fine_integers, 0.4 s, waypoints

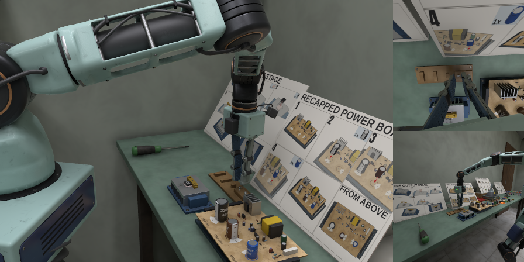R 504 -321 62, 0 0 -100, -70 -71 0, 19. Base. Camera -444 -375 522, 93 17 -34, 19 -98 1
50382,-32062,6244,29041,-11879,-8,1884,0,0,0

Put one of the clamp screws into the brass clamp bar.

50228,-31820,4308,29112,-11875,-16,1885,-2,-9,0
